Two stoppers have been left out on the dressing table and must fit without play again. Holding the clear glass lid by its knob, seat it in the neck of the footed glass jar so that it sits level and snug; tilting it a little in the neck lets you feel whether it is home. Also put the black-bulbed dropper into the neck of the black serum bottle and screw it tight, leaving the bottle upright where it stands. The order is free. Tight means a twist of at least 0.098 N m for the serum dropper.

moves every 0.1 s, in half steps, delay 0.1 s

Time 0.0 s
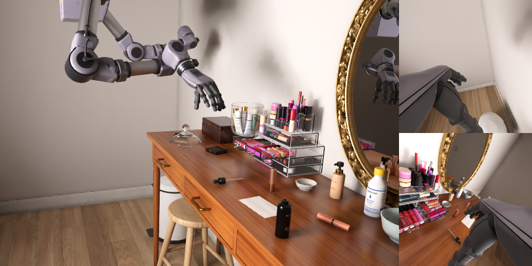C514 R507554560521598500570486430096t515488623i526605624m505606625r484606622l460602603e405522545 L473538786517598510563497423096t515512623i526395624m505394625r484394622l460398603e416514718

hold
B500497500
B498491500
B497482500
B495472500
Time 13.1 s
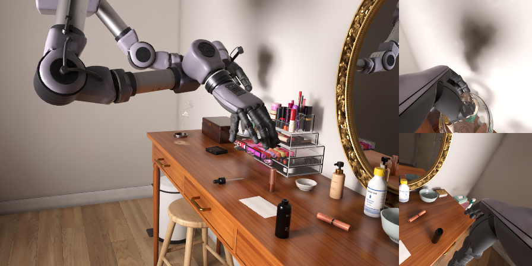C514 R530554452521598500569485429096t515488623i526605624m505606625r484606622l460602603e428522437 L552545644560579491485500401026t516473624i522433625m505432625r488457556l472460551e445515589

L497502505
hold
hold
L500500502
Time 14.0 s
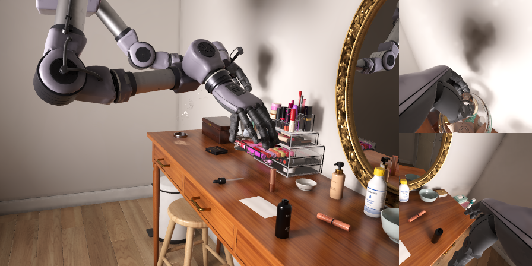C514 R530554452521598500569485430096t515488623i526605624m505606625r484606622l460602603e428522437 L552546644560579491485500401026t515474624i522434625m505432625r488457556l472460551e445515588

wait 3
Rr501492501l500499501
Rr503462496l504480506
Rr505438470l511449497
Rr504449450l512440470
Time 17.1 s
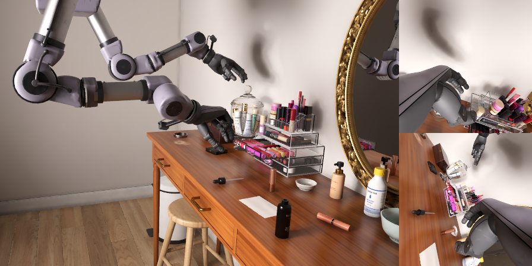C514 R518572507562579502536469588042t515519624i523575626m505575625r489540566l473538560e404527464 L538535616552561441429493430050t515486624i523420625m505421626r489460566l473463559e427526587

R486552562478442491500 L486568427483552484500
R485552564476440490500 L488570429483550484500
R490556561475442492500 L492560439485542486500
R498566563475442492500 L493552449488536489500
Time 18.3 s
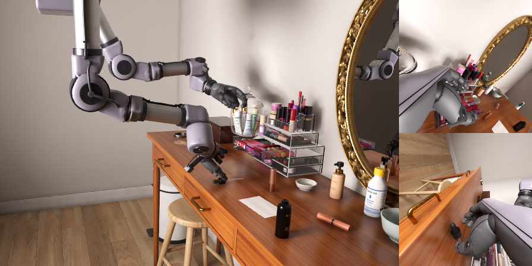C514 R518606532562574525463500593042t515519624i523575626m505575625r489540566l473538560e430533480 L533555591519541411402500480050t515486624i523420625m505421626r489460566l473463559e426525596

R500502500
hold
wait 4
R500504500t500503500i500496500m500496500
R500510498t500507500i499492500m500493500
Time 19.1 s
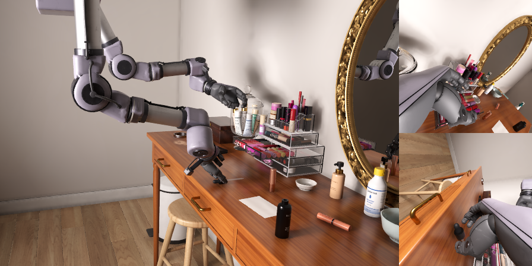C514 R518608532562574525463500593042t515519624i523575626m505575625r489540566l473538560e431533480 L533555591519541411402500480050t515486624i523420625m505421626r489460566l473463559e426525596

R500510498t500510500i499490500m500490500
R500508498t500511500i499492500m500490500
Rt500508500i499494500m500495500
Rt500503500i500495500m500496500
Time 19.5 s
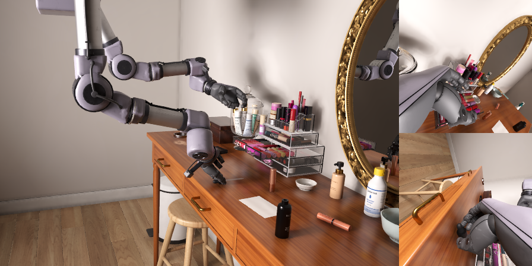C514 R519609532562574525463500593022t515528624i522566626m505565625r489540566l473538560e432533480 L533555591519541411402500480050t515486624i523420625m505421626r489460566l473463559e426525596

Rt500502499i500496499m500498499
Rt501511496i499492497m500494497r500500497l500500498
Rt502519494i499489496m500492496
Rt502519494r500500497l500500497
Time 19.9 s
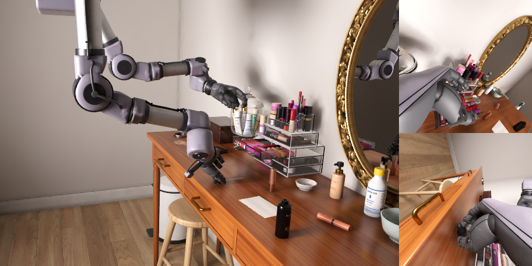C514 R519609532562574525463500593018t515530624i522563626m505562625r489540565l473538559e432533480 L533555591519541411402500480050t515486624i523420625m505421626r489460566l473463559e426525596

Rt502520494i499488497m500491497r500500497
R500498500i499488496r500500497l500500498
R499480498r500500497l500500498
R497456497500502502500t502516495i499490497m500493497r500501497l500500498
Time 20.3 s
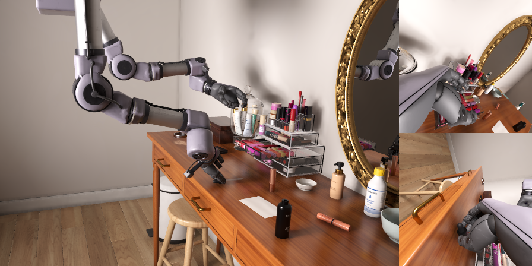C514 R519609532562574525463500593016t515531624i522563626m505561625r489540561l473538556e432533480 L533555591519541411402500480050t515486624i523420625m505421626r489460566l473463559e426525596

R499430498502506511500t502512497i499492498m500495498l500500498
R505412495505514522500t502513496r500501497l500501498
R516396491509524539500t502514495i499491497m500494497l500501498
R523392489514532555500t502516495i499490497r500501498l500501498
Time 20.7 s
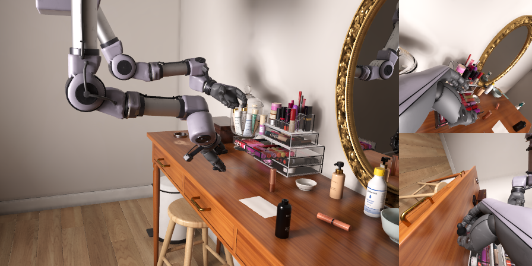C514 R518595531557579523468495595017t515530624i522563626m505561625r488541558l473538553e427533478 L533555591519541411402500480050t515486624i523420625m505421626r489460566l473463559e426525596

R533390489516538563500m500493497r500501499
R538400488516538565500t503518494i499489496l500501499
R545414490517538568500t503519494m500492497r500501500
R559424495517540568500l500501499
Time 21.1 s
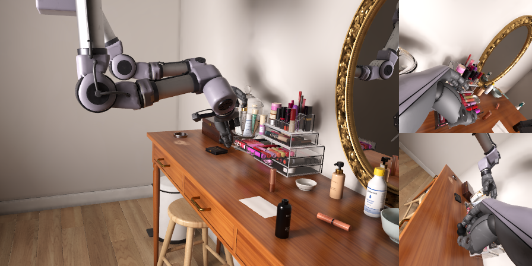C514 R523574529525594521499478598017t515531624i522563626m505561625r488542556l472539552e437533473 L533555591519541411402500480050t515486624i523420625m505421626r489460566l473463559e426525596

R580444502517540568500
R594462510517540568500
R608476513516538565500t502517495i499490497m500494497
R615486516516538565500t502519494i499489497m500493497
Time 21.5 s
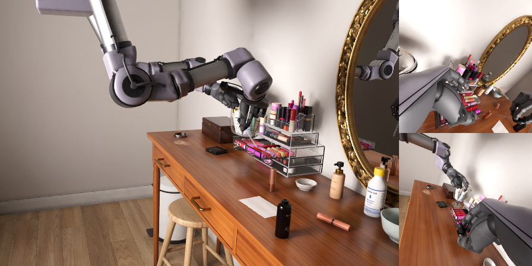C514 R537561529484593532539476589016t515531624i522563625m505561625r488543556l472540551e461528470 L533555591519541411402500480050t515486624i523420625m505421626r489460566l473463559e426525596

R609492517513536558500m500492497
R599496517513534552500
R579498514509528541500
R557500509505520530500
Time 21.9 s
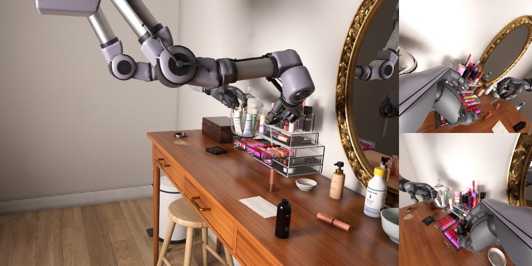C514 R560558534456575549568492573016t515531624i522563626m505561625r488543556l472540551e487514479 L533555591519541411402500479050t515486624i523420625m505421626r489460566l473463559e426525596

R529502507503510515500t503517495m500493497
hold
Rt502514496i499491497m500495498
Rt502511497i499493498m500496499
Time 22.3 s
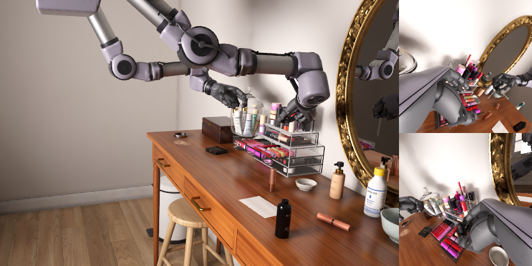C514 R567557535450566556575500566016t515531624i522563626m505561625r488543556l472540551e497505483 L533555591519541411402500480050t515486624i523420625m505421626r489460566l473463559e426525596

hold
Rm500496498
Rt501511497
hold
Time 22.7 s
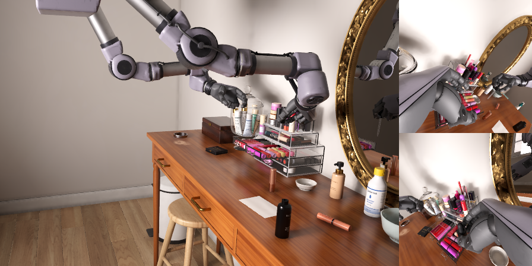C514 R567558535450567556575500566017t516530624i522563626m505561625r488543556l472540551e496505483 L533555591519541411402500480050t515486624i523420625m505421626r489460566l473463559e426525596

hold
hold
R500498500
Re497510497 Le500506500
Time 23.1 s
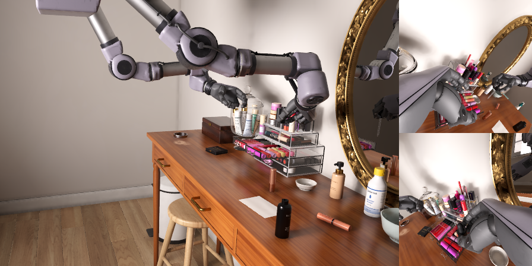C514 R567558535451567555575500566017t516530624i522563626m505561625r488543556l472540551e496505483 L533555591519541411402500480050t515486624i523420625m505421626r489460566l473463559e426525596

Re495518495 Le500512500
Re495522495 Le500516498
Re495522495 L500498500e500518498
Re495526495 Le500520498
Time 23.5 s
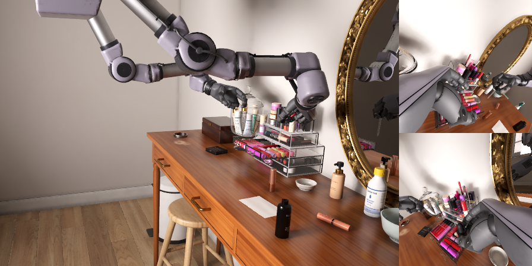C514 R567557535451567555575500566017t516530624i522563626m505561625r488543556l472540551e495508482 L533555591519541411402500480050t515486624i523420625m505421626r489460566l473463559e426527596

Re495530495 Le500524498
R500498500e496532493 Le500528498
Re496534493 Le500530498
Re496536493 Le502532499
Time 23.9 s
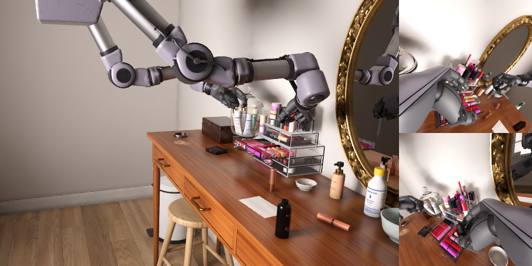C514 R567557535451567555575500566017t516530624i522563626m505561625r488543556l472540551e494514481 L533555591519541411402500480050t515486624i523420625m505421626r489460566l473463559e426533595

Re497538493 Le502534499
Re497540493 Le502536499
Re499540494 Le504538499
Re499540494 Le504538499
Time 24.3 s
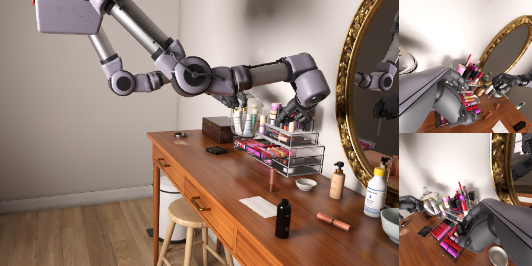C514 R567557535451567555575500566017t516530624i522563626m505561625r488543556l472540551e493522480 L533555591519541411402500480050t515486624i523420625m505421626r489460566l473463559e426540595

Re501538494 Le506538499
Re503538495 L500498500e508538500
Re503538495 Le508538500
Re503536495 Le508536502
